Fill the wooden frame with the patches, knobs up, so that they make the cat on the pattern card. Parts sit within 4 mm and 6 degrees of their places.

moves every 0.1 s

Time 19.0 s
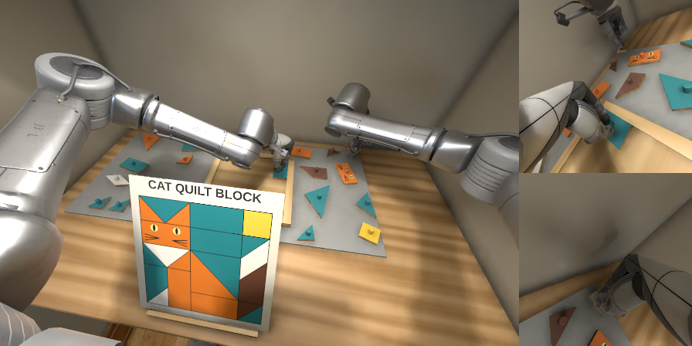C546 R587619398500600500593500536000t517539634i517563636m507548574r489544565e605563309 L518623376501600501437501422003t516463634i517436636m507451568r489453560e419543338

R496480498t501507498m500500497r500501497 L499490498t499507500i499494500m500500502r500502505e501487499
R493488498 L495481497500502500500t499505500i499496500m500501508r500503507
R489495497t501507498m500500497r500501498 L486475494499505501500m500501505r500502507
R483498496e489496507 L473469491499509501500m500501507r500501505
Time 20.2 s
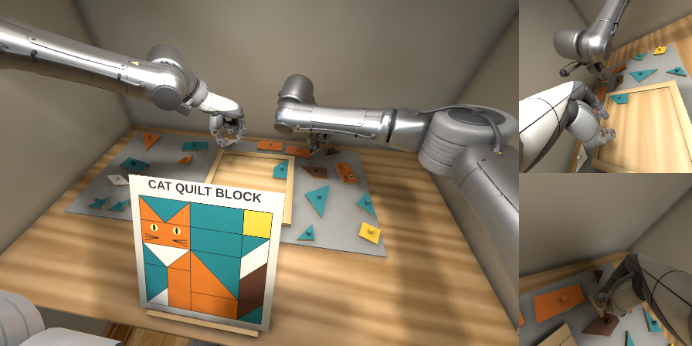C546 R544613391500600500594500534001t517539634i517563636m507549568r489546560e583554319 L478590367500600501407501462011t515469634i516430636m507453580r489456571e386509311

R431499487499501501500e443481510 L452484488499518501500e470510477
R441501488499501501500e448488506 L445485486499521501500e469514475
R460505491500501500500e462493503 L440489484499523501500e472514475
R478506495e477499501 L437495484498524501500e477512477
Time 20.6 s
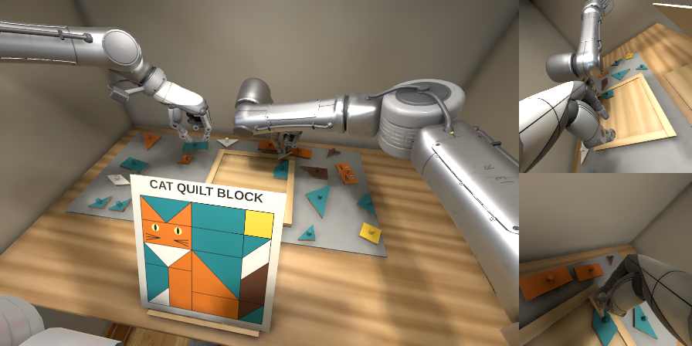C546 R519614387501600500595499532001t517539634i517563636m507549568r489546560e563547322 L455584362500600502400500491011t515469634i516430636m507453580r489456571e373514299

R493504497500500501500e490501500 L437503484498524501500e482512482
L437511485498524501500e486512486
L437518485499524501500e490511490
L439524485499523501500e493511494
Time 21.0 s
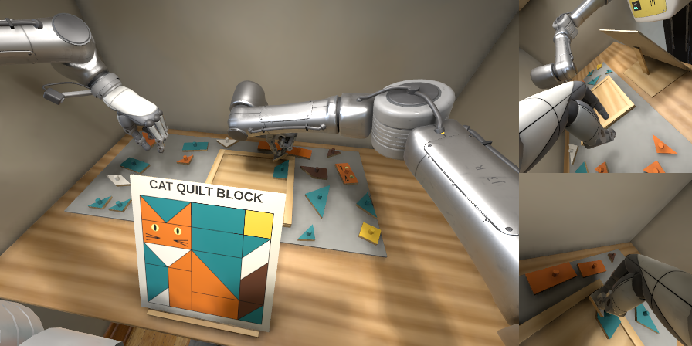C546 R517615386500600500595500532001t517539634i517563636m507549568r489546560e561548322 L427588356501600501404500526011t515469634i516430636m507453580r489456571e365519290

L440528485499522501500e495511498
L441532486499522502500e497511502
R501500499 L443535486499522502500
L446540486499521502500
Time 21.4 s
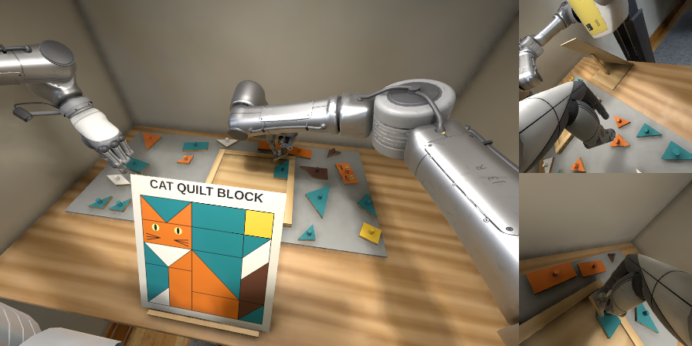C546 R517615386500600500595500532001t517539634i517563636m507549568r489546560e561547323 L402601350501600501417500556011t515469634i516430636m507453580r489456571e362524288

L448547487499519502500
L456544489499516501500
L469531492499512501500
L482518494500507502500
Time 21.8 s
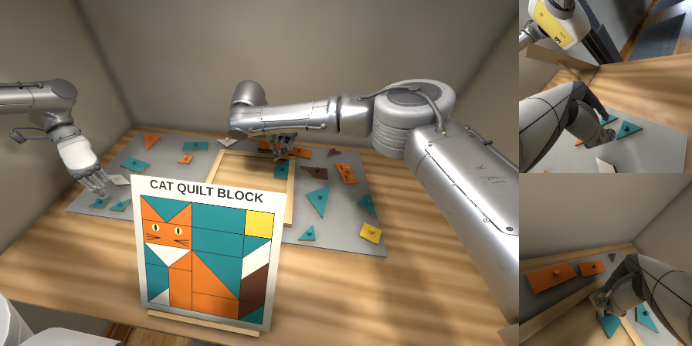C546 R517615386500600500595500532001t517539634i517563636m507549568r489546560e561547322 L384618346501600500433501574011t515469634i516430636m507453580r489456571e362530290

hold
L499501498
hold
hold
hold
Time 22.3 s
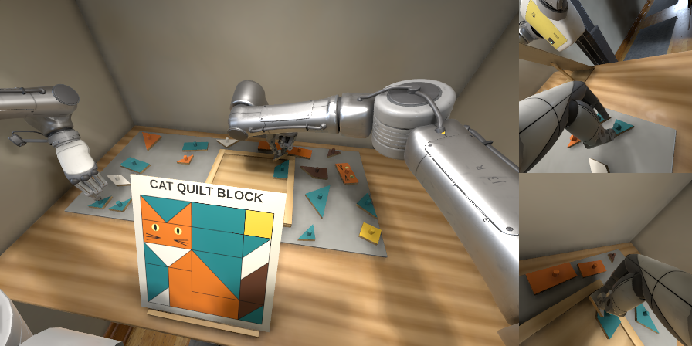C546 R517615386500600500595500532001t517539634i517563636m507549568r489546560e561547322 L381620346500600500434500575011t515469634i516430636m507453580r489456571e362531291

hold
L502500499
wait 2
L501500499
hold
R501501499 L501501499
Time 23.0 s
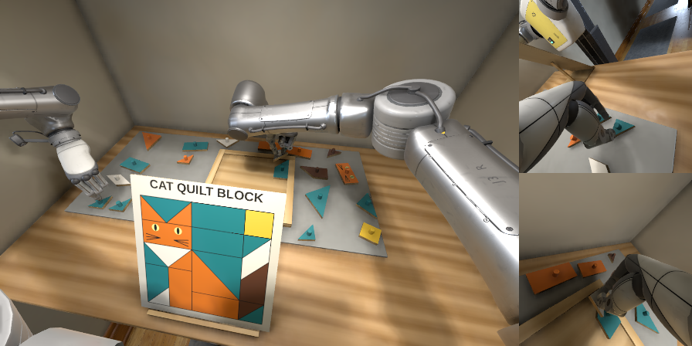C546 R517615386500600500595500532001t517539634i517563636m507549568r489546560e561547322 L382620346500600500434500575011t515469634i516430636m507453580r489456571e362531291

R500506498 L499507496
R500511498 L496513494t500499500i500502500e502502505
R500513498 L497514495t501496500i501506500
R501513498 L500511498
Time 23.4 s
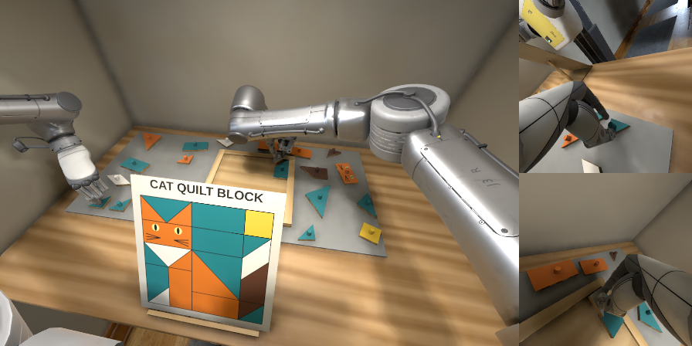C546 R517618386500600500595500532001t517539634i517563636m507549568r489546560e561550323 L381624344500600500434500575009t516468634i517432636m507453580r489456571e362532292

R501511499 L501507499t501496500i501506500
R501507499 L501504499t500496500i500506500
R503504499 Li500506500
R505502500 Lt500501500i500502499
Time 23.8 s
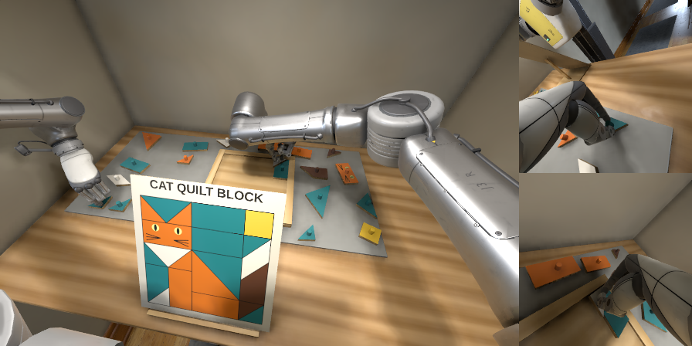C546 R517622386500600500595500532001t517539634i517563636m507549568r489546560e561552322 L381626344500600500434500575002t516464634i517438636m507453580r489456571e362533292

R505502500 Lt500496499i501506498m500500499r500500499
R504502500t501505498i501494498 Lt501491497i502509496m500500496r500500497
Rt500502499i500498499 Lt501490497i501508497
R501501499t500499500i500501500 Lt501490497m500500497r500500497
